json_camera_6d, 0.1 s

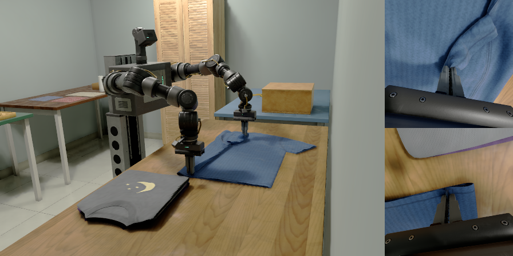R -7 172 1308, 4 97 26, -92 -7 38, 4. L 278 27 1713, 3 96 26, -92 -8 39, 3. Base. Camera 527, -4 -97 -26
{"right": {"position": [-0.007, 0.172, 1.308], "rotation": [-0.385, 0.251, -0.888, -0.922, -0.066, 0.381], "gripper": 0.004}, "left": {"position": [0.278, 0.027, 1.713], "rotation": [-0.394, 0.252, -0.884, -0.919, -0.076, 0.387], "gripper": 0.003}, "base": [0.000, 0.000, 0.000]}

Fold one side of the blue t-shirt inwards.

{"right": {"position": [-0.008, 0.173, 1.307], "rotation": [-0.385, 0.250, -0.888, -0.922, -0.068, 0.381], "gripper": 0.004}, "left": {"position": [0.292, 0.043, 1.711], "rotation": [-0.394, 0.253, -0.884, -0.918, -0.071, 0.389], "gripper": 0.000}, "base": [0.000, 0.000, 0.000]}
